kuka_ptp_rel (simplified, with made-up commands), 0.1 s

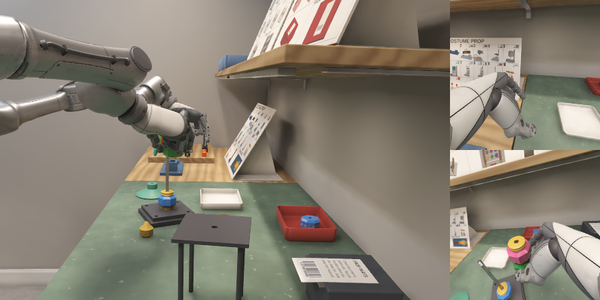R joints 129 95 -116 120 -96 37 -82, 575 -235 206, 29 64 -71, 91 -42 -1, 27, tips 14 20 134, 16 77 135, 7 49 68, -11 47 60. L joints 87 65 -73 103 74 -50 84, 755 150 162, 7 -53 -84, -99 -12 0, 40, tips 12 -12 134, 16 -89 135, 7 -47 80, -11 -43 71. Torso joints 522. Base. Camera 352 -1077 360, 38 91 -18, 93 -38 3

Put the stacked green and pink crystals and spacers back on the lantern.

R: PTP_REL {A1 0.52, A2 -1.90, A3 1.47, A4 -1.38, A5 2.44, A6 0.63, A7 -1.60}
R: GRIP(11.8)
L: GRIP(39.9)
